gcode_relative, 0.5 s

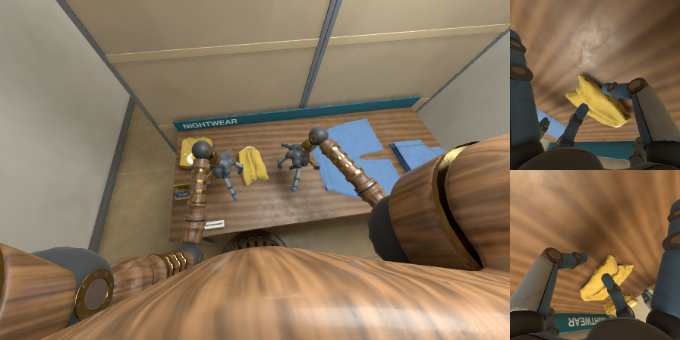R 512 -261 109, 0 35 -94, 5 94 35, 46, tips 0 -33 179, 146 0 157, 0 32 179, -146 0 158. L 517 40 112, 0 -36 -93, -1 93 -36, 45, tips 0 32 179, 145 0 158, 0 -32 179, -145 0 159. Base. Camera 97 -12 969, 44 -7 -89, -16 -99 0

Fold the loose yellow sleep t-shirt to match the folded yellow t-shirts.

T1 G91 G1 X-0.5 Y19.8 Z-9.7 A1.3 B-0.7 C2.3 S46.0
T2 G91 G1 X-3.8 Y-0.5 Z-2.2 A-0.7 B-0.2 C-0.9 S45.9
T2 M100 (ring) -0.2 0.0 -0.9
